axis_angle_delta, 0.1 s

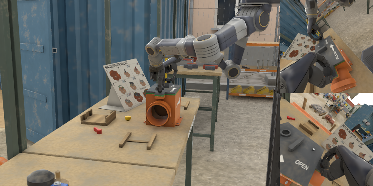R 487 -130 207, 0 1 -100, 100 0 0, 30, tips 16 25 125, 24 69 126, 6 70 125, -10 42 56, -22 42 51. L 491 125 206, -1 1 -100, -8 100 1, 29, tips 17 -24 125, 25 -66 126, 6 -69 125, -10 -42 56, -22 -41 51. Base. Camera 212 1779 544, 22 -95 -21, -97 -23 0

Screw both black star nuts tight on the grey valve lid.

right position: 0.0 -0.2 0.0; rotation: -0.02 0.02 -1.00 26.5; gripper: 1.5; thumb: 0.1 1.2 -0.3; index: -0.1 -0.8 -0.2; middle: 0.0 -0.6 -0.2; ring: 0.0 0.0 0.0; little: 0.0 0.0 0.0
left position: 0.4 0.0 0.0; rotation: -0.02 -0.02 -1.00 25.5; gripper: 1.4; thumb: -0.3 -1.3 -0.3; index: -0.2 0.8 -0.2; middle: 0.0 0.6 -0.2; ring: 0.0 0.1 0.0; little: 0.0 -0.1 0.0
base: 0.0 0.0 0.0
